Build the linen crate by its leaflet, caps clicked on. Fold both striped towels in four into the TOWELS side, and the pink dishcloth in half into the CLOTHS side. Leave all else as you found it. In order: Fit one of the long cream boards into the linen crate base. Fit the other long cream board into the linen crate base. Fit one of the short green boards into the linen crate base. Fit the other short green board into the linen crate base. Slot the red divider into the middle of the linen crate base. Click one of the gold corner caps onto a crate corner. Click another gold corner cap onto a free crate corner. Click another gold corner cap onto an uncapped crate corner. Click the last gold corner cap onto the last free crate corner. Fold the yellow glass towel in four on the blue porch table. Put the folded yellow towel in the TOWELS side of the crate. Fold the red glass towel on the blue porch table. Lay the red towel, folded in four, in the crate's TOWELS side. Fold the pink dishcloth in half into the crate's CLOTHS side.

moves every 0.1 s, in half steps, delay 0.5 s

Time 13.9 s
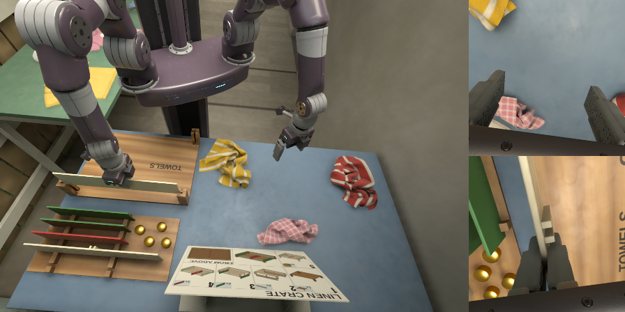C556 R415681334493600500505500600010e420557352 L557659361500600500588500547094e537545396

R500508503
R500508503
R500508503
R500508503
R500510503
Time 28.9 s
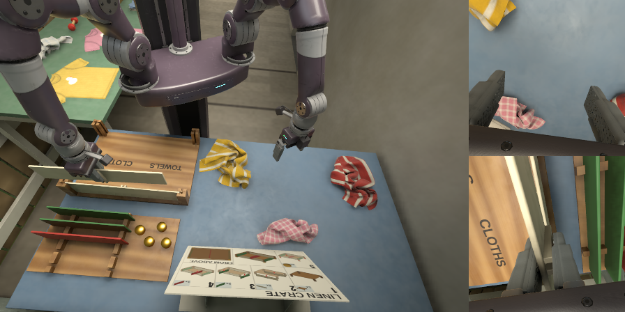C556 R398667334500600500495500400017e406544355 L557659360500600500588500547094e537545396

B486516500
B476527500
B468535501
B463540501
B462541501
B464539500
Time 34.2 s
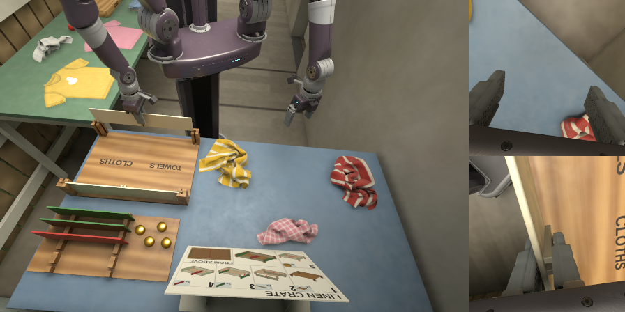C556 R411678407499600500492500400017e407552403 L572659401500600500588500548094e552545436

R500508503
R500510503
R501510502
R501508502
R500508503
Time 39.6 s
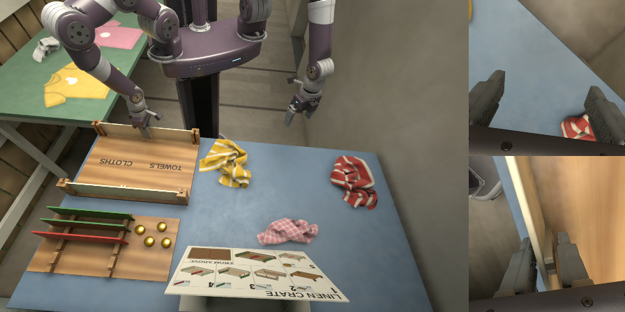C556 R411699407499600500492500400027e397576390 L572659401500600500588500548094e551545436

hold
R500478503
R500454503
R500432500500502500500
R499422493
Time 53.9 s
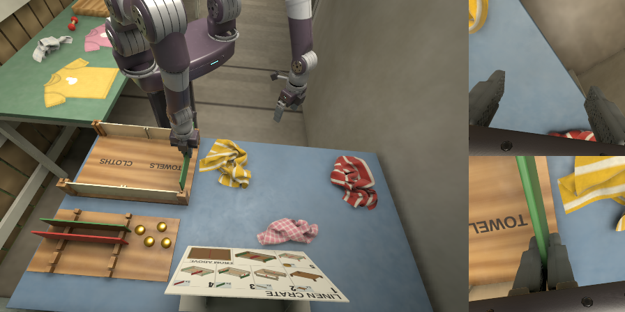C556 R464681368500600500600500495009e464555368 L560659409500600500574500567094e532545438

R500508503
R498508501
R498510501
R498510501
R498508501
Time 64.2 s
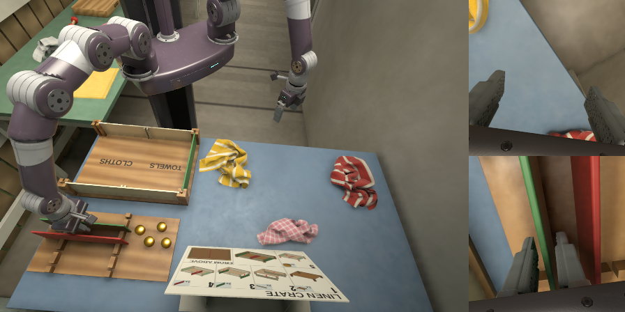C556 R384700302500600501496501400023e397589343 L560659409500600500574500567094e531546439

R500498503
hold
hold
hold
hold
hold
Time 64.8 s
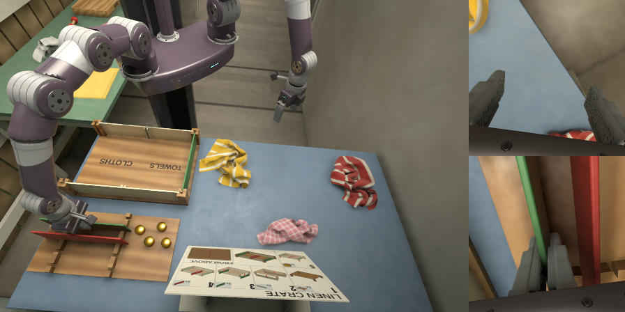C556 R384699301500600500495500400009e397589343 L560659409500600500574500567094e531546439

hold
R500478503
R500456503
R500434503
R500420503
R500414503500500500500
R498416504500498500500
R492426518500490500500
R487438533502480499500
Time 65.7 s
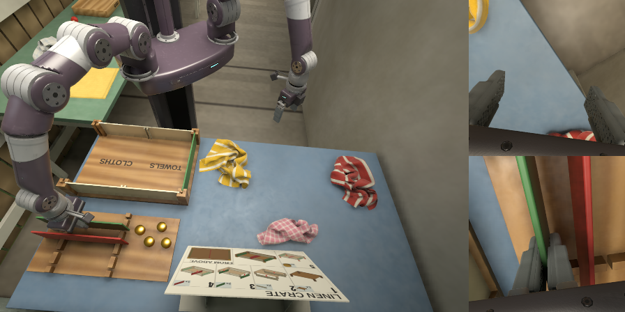C556 R384691301500600500496500400009e397581344 L560659409500600501574500567094e531546439

R481462546502474499500
R478484551500470500500
R475494554500470500500
R477496552503470500500
R478496554503468500500
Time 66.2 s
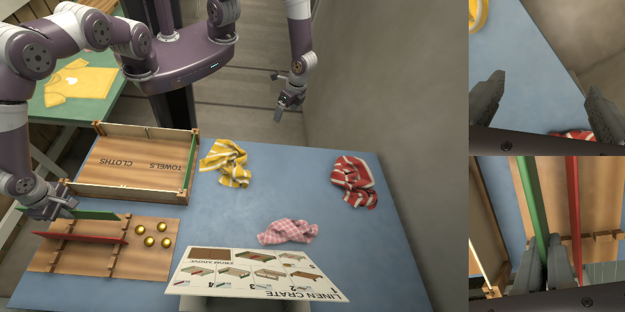C556 R382671305500600500504500400009e398563350 L560659409500600501574500567094e531546439

R477496552500468500500
R477494552500470500500
R477494555500470500500
R477496552500470500500
R478496551502470499500
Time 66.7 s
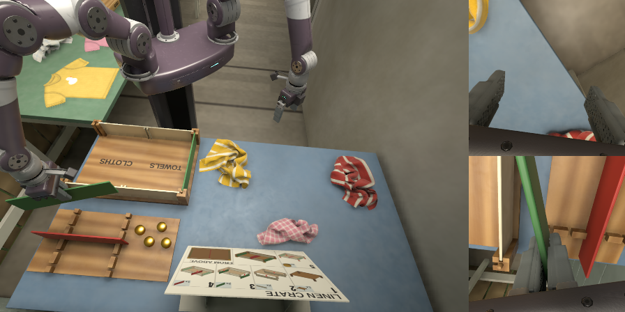C556 R376669319500600500533500405009e393556357 L560659409500600500574500567094e531546439

R480496553500470500500
R482498553500468500500
R484498551501468502500
R484498551501470502500
R482498553502470499500
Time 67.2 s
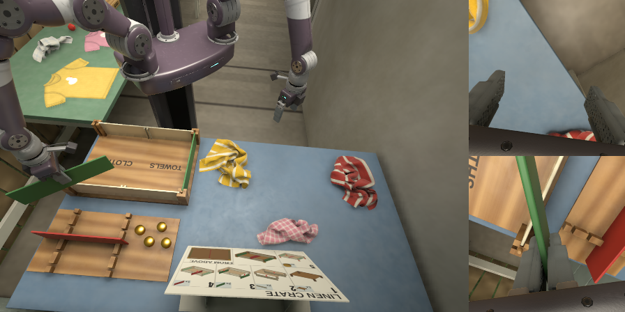C556 R369669333500600500559500419009e388552364 L560659409500600500574500567094e531546439

R484498551502470499500
R484498551500470500500
R484498551500468500500
R484498551500468500500
R483498550500470500500
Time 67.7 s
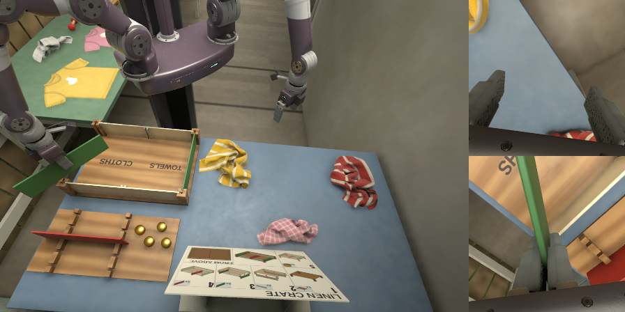C556 R364669347500600500581500441009e383549371 L560659409500600500574500567094e531546439

R484498551500470500500
R484500551500470500500
R482500553501468502500
R484502551501470502500
R491512535500480500500
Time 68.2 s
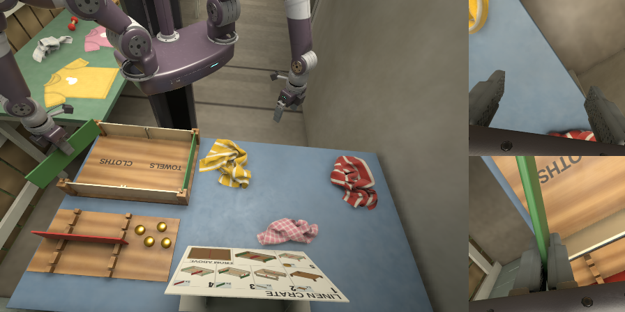C556 R359669360500600500595500467009e378547379 L560659409500600500574500567094e531546439

R496522517500490500500
R498516507
hold
R503498503500500500500
hold
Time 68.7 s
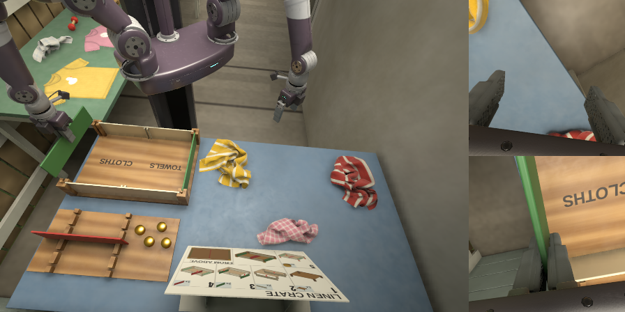C556 R355671373500600500600500494009e373548386 L560659409500600500574500567094e531546439

hold
R501502502
R501506502
R503510503500500503500
R503512503
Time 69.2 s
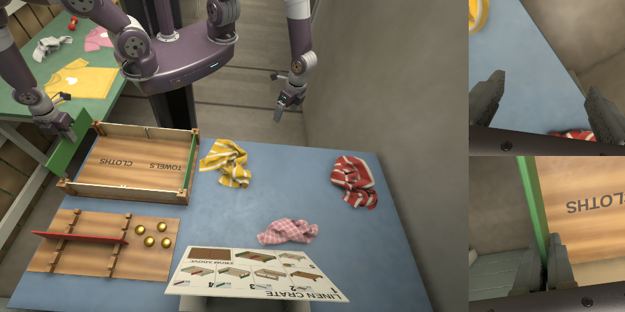C556 R355673374500600500600500495009e372550385 L560659409500600500574500567094e531546439

R501510502
R501508502
hold
hold
hold
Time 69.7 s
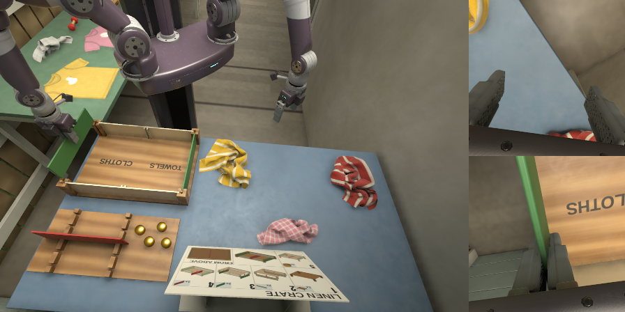C556 R355676374499600500600501495009e371552384 L560659409500600500574500567094e531546439

hold
R500498503499502498500
R498500504
R500502503
R501504502
R501506502
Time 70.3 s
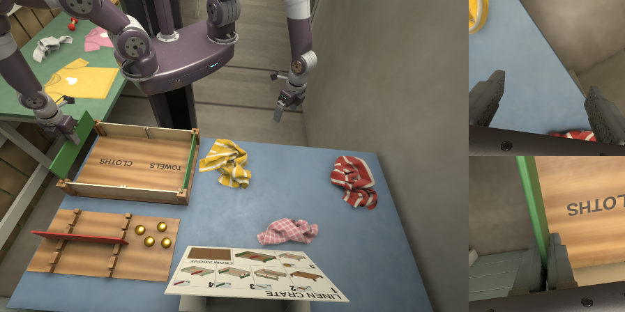C556 R355677374499600500600501495009e371553384 L560659409500600500574500567094e531546439

R501508502
R501508502
R500508503
R500508503
R501508502
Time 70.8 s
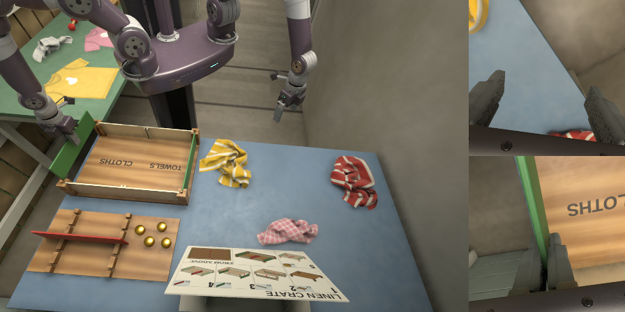C556 R355678374500600500600500494009e369554384 L560659409500600500574500567094e531546439

R501510502
R501510502
R501508502
R500508503
R500508503
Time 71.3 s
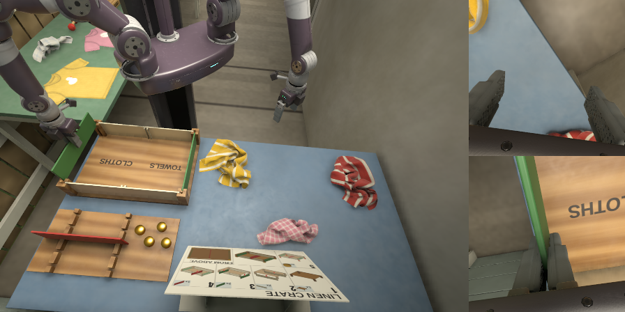C556 R355681374500600500600500495009e368557383 L560659409500600500574500567094e531546439

R501508502
R501508502
R501508502
R503508503
R501508504
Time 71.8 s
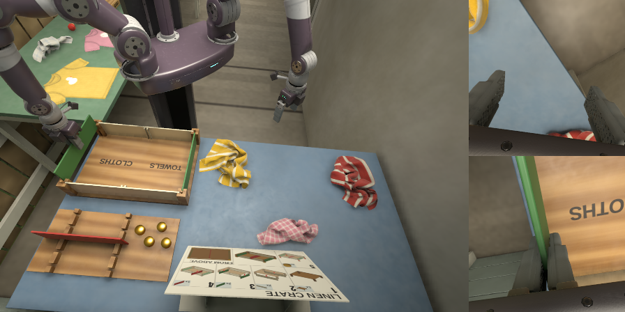C556 R355685374500600500600500495009e367560382 L560659409500600500574500567094e531546439

R500508503
R501508502
R501508502
R501508502
R501510502
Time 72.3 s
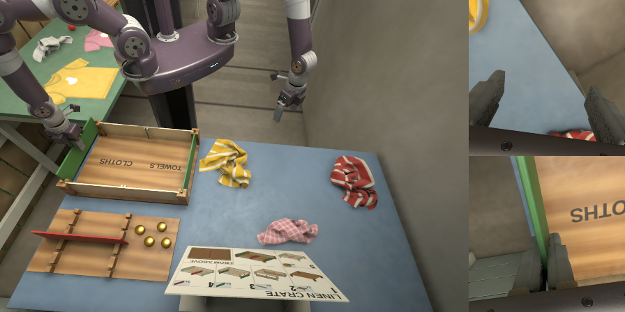C556 R355688374500600500600500495009e366562382 L560659409500600500574500567094e531546439

R501508502
R501508502
R501508502
R501508502
R501508502
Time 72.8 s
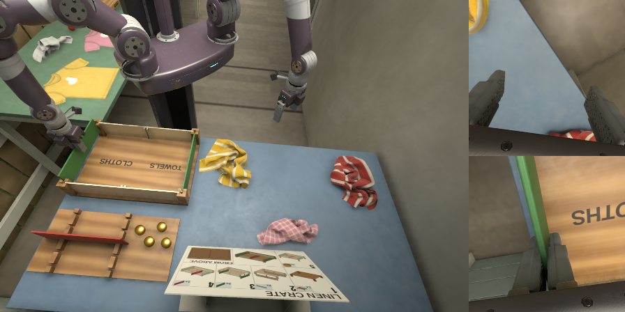C556 R355691374500600500600500495009e365565381 L560659409500600500574500567094e531546439

R500508503
R500508503
R501510502
R501510502
R501508502
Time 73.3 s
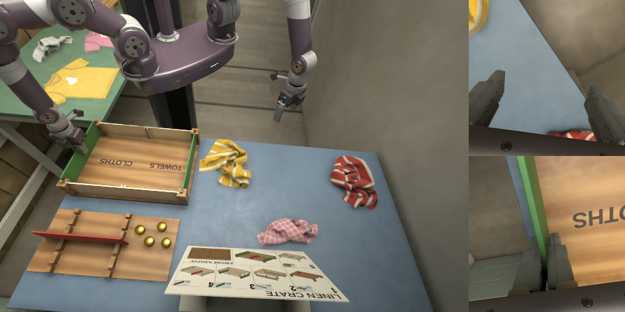C556 R355694374500600500600500495009e364568380 L560659409500600500574500567094e531546439

R501508502
R501508502
R500508503
R500506503
hold
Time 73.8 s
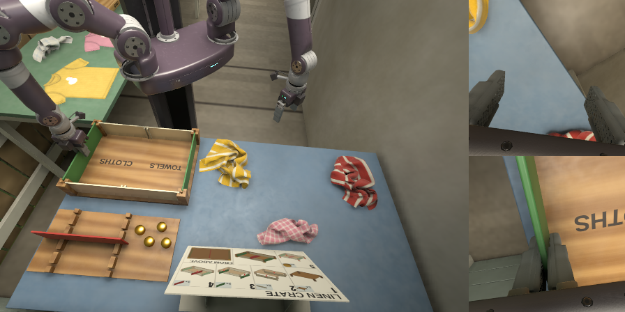C556 R355697374500600500600500495009e363571380 L560659409500600500574500567094e531546439

R501498502
hold
hold
hold
hold
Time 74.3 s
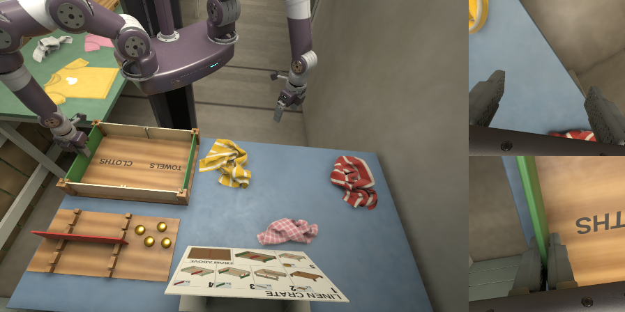C556 R355698374500600500600500495009e363573380 L560659409500600500574500567094e531546439

hold
R500498503500500500514
hold
hold
hold
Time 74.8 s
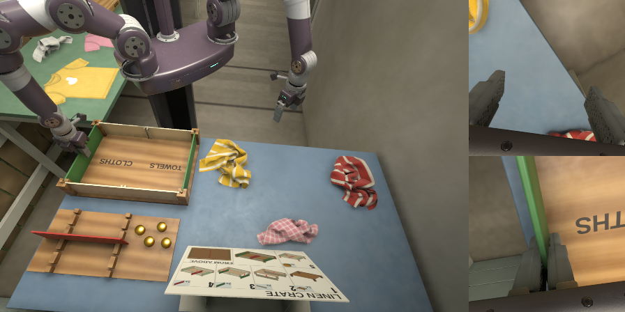C556 R355698374500600500600500495009e363573380 L560659409500600500574500567094e531546439

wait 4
R501478502
R501456502
R501434502500502500500
R502424496500506500500
R509438474500516500500
R517460453500524500500
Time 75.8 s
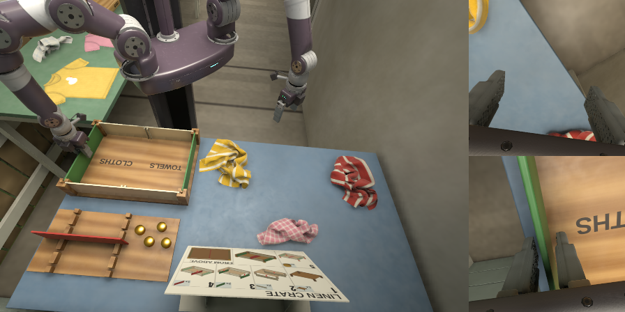C556 R355698374500600500600500495023e363571380 L560659409500600500574500567094e531546439

R519482443500528500500
R521494442500530500500
R521498445499532498500
R519498446499532498500
R519498446500530500500
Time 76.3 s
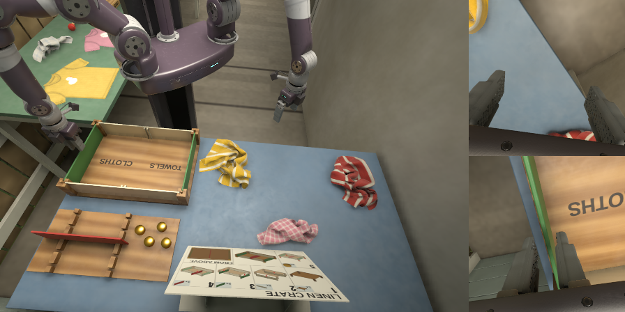C556 R356681370499600500599501486023e371557379 L560659409500600500574500567094e531546439

R519498446500530500500
R522498446499530498500
R519498446497530500500
R519498446498532501500
R520496447500530500500
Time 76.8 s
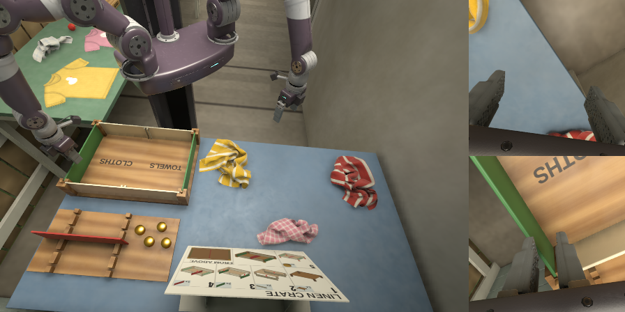C556 R362680353499600500591501458023e378558370 L560659409500600500574500567094e531546439

R519496446499530498500
R519498446497530500500
R520498447498530501500
R518496447500530500500
R518498447499530498500
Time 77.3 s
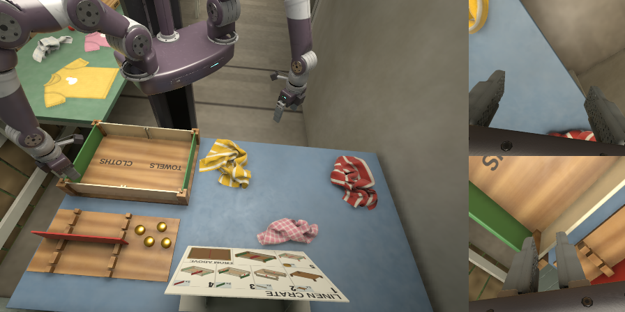C556 R367680338499600501574501433023e384560361 L560659409500600500574500567094e531546439

R519498446499530498500
R520498447498530501500
R519498449498530501500
R519496446499530498500
R519496446499530498500
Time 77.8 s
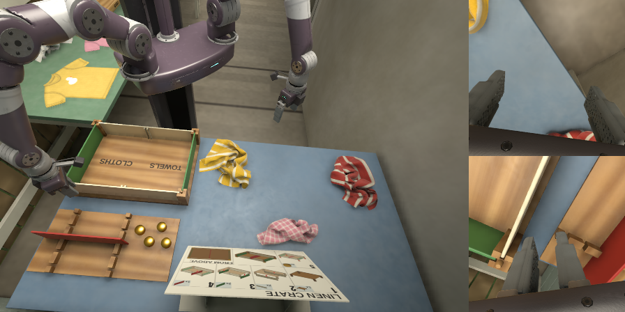C556 R373680322499600501552501414023e390565355 L560659409500600500574500567094e531546439

R519496446498530501500
R518500447498530501500
R518506447497530500500
R519514452497526500500
R512524471498518501500
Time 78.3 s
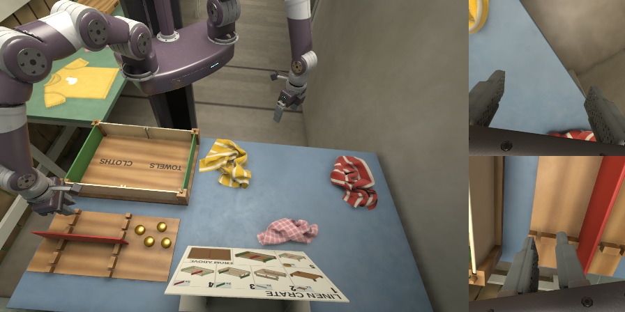C556 R378680306500600501524501403023e395572348 L560659409500600500574500567094e531546439

R503530492
R500520500
hold
R500496503499500498500
hold
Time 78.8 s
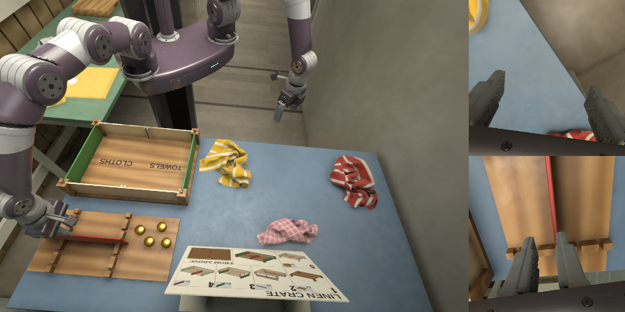C556 R383682292500600501497501400023e399583343 L560659409500600500574500567094e531546439

R500498503
R500500503
R500506503
R501516504
R501526504
